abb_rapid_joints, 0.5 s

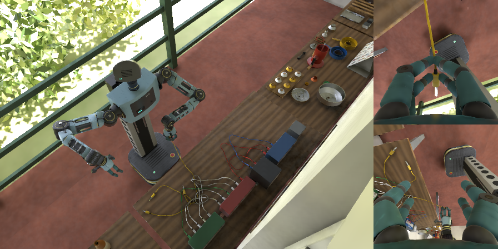R joints 62 118 -50 122 123 -90 -160, 297 -409 1137, 5 26 -96, -98 18 0, 89, tips 19 -52 131, 19 52 131, -19 52 131, -19 -52 131. L joints 56 27 -82 123 61 -99 152, 302 29 921, 0 0 -100, -50 -87 0, 0, tips 19 2 131, 19 -9 132, -19 -12 130, -19 12 131. Torso joints 758. Base. Camera 1089 -513 2594, -40 36 -85, 72 69 -5
T_ROB_R: MoveAbsJ [62.3,118.0,-50.5,122.2,123.1,-89.9,-159.6], vmax, fine, tool0;
T_ROB_R: g_MoveTo 88.5;
T_ROB_R: Set_thumb [18.8,-52.4,131.1];
T_ROB_R: Set_index [18.6,52.3,131.4];
T_ROB_R: Set_middle [-18.6,52.3,131.4];
T_ROB_R: Set_ring [-18.6,-51.8,131.1];
T_ROB_L: MoveAbsJ [56.3,26.5,-82.0,123.0,60.6,-99.4,151.8], vmax, fine, tool0;
T_ROB_L: g_MoveTo 0.0;
T_ROB_L: Set_thumb [18.9,1.5,131.1];
T_ROB_L: Set_index [18.6,-8.8,132.4];
T_ROB_L: Set_middle [-18.6,-11.8,130.5];
T_ROB_L: Set_ring [-18.6,12.4,130.7];
Set_torso [757.9];
Set_base [0.0,0.0,0.0];

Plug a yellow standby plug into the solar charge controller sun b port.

T_ROB_R: g_MoveTo 89.0;
T_ROB_R: Set_index [18.6,52.7,130.7];
T_ROB_R: Set_middle [-18.6,52.2,131.4];
T_ROB_R: Set_ring [-18.6,-51.6,131.1];
T_ROB_L: Set_thumb [18.8,-20.2,117.2];
T_ROB_L: Set_index [18.6,25.3,110.2];
T_ROB_L: Set_middle [-18.6,17.6,112.6];
T_ROB_L: Set_ring [-18.6,-18.0,113.1];
Set_base [-19.9,8.7,0.0];
